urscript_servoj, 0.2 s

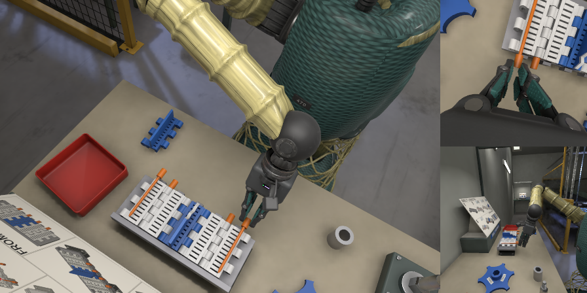R joints 129 21 71 121 101 68 87, 581 92 71, 32 5 -94, 16 -99 0, 12. Torso joints 431. Camera 837 136 762, -42 -25 -87, -63 77 8
servoj([2.2545, 0.3684, 1.2425, 2.1173, 1.7575, 1.1894, 1.5118])
rq_move(227)
set_torso([0.431])

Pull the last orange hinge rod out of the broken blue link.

servoj([2.2556, 0.3672, 1.2412, 2.1168, 1.7579, 1.1902, 1.5185])
rq_move(195)
